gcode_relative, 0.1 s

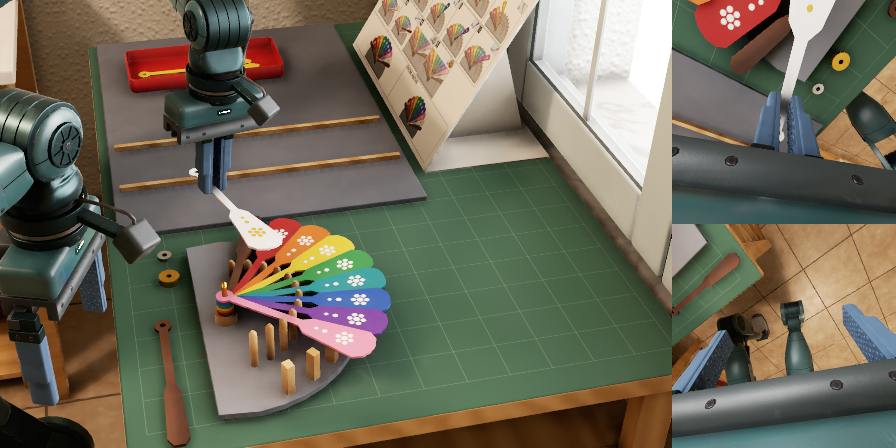R 386 -158 197, 0 0 -100, 0 -100 0, 110. L 401 254 102, -8 -6 -100, -74 -66 10, 9. Base. Camera 715 -800 808, -12 81 -58, 99 15 0

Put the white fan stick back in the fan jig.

T2 G91 G1 X9.7 Y-21.2 Z2.6 A0.0 B0.5 C1.8 S0.0
